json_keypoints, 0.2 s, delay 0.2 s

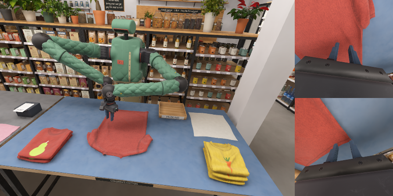R 516 -46 67, -5 6 -100, -42 -91 -4, 36. L 761 26 110, 0 -7 -100, -43 -90 7, 30. Base. Camera 1506 323 711, -87 -5 -49, -9 100 5
{"right": {"points": [522.0, -54.0, 186.3, 528.0, -21.1, 67.6, 504.2, -71.9, 65.7]}, "left": {"points": [760.7, 35.0, 230.0, 749.7, 3.8, 112.0, 771.4, 48.8, 108.7]}, "base": [0.0, 0.0, 0.000]}

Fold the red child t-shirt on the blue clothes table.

{"right": {"points": [524.1, -49.0, 178.0, 526.0, -18.4, 58.6, 514.3, -73.3, 57.6]}, "left": {"points": [801.0, -36.4, 216.2, 796.3, -64.8, 97.0, 807.0, -15.9, 95.5]}}
